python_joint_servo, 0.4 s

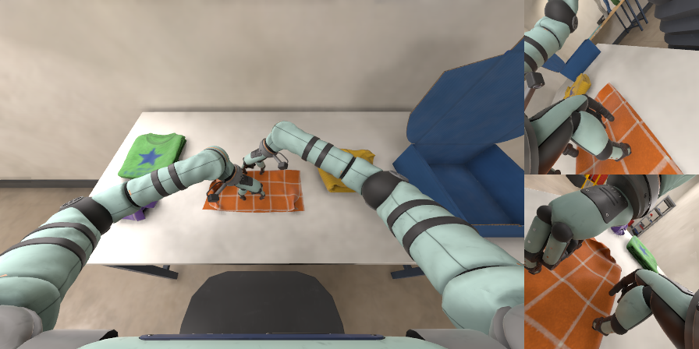R joints 63 22 -53 71 100 -73 -21, 515 32 36, 0 0 -100, 4 100 0, 28, tips 12 11 105, 13 67 105, 5 37 62. L joints 49 39 -54 105 93 -72 -7, 410 32 35, 0 -1 -100, -3 100 -1, 28, tips 13 -11 104, 13 -67 105, 5 -36 62. Torso joints 249. Base. Head 0 48. Camera 133 1 565, 58 0 -82, 0 -100 0
right.servo_j([1.094, 0.383, -0.924, 1.233, 1.745, -1.275, -0.369])
right.gripper.move(0.028)
right.move_thumb(0.012, 0.011, 0.105)
right.move_index(0.013, 0.067, 0.105)
right.move_middle(0.005, 0.037, 0.062)
left.servo_j([0.856, 0.684, -0.935, 1.831, 1.623, -1.257, -0.129])
left.gripper.move(0.028)
left.move_thumb(0.013, -0.011, 0.104)
left.move_index(0.013, -0.067, 0.105)
left.move_middle(0.005, -0.036, 0.062)
torso.move(0.249)
base.move(0.000, 0.000, 0.000)
head.move(-0.001, 0.836)

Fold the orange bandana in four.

right.servo_j([1.092, 0.386, -0.923, 1.236, 1.745, -1.275, -0.370])
left.servo_j([0.859, 0.679, -0.937, 1.826, 1.623, -1.257, -0.128])
left.move_index(0.013, -0.068, 0.105)
